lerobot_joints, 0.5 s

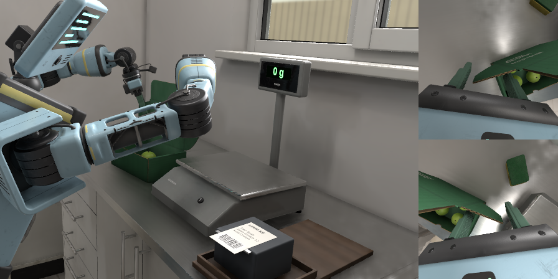R joints 136 27 -85 79 -82 86 -165, 615 -110 187, 26 23 -94, 62 -78 -2, 69. L joints 142 36 -94 82 -77 82 -167, 616 184 187, 28 -21 -94, -55 -83 2, 69. Torso joints 380. Base. Camera -229 -1063 464, 67 70 -25, 73 -68 5
{"right_j1.pos": 135.9, "right_j2.pos": 27.4, "right_j3.pos": -84.5, "right_j4.pos": 78.8, "right_j5.pos": -81.5, "right_j6.pos": 85.7, "right_j7.pos": -164.9, "right_grip.pos": 63, "left_j1.pos": 141.7, "left_j2.pos": 36.4, "left_j3.pos": -93.8, "left_j4.pos": 82.1, "left_j5.pos": -76.6, "left_j6.pos": 82.0, "left_j7.pos": -166.6, "left_grip.pos": 63, "t1.pos": 379.6, "forward.pos": 0.0, "left.pos": 0.0, "turn_left.pos": 0.0}

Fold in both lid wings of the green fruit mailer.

{"right_j1.pos": 136.2, "right_j2.pos": 28.7, "right_j3.pos": -84.2, "right_j4.pos": 82.0, "right_j5.pos": -81.4, "right_j6.pos": 85.8, "right_j7.pos": -162.9, "right_grip.pos": 27, "left_j1.pos": 142.3, "left_j2.pos": 38.0, "left_j3.pos": -93.5, "left_j4.pos": 85.8, "left_j5.pos": -76.6, "left_j6.pos": 82.2, "left_j7.pos": -164.4, "left_grip.pos": 29, "t1.pos": 379.5, "forward.pos": 0.1, "left.pos": 0.0, "turn_left.pos": 0.0}
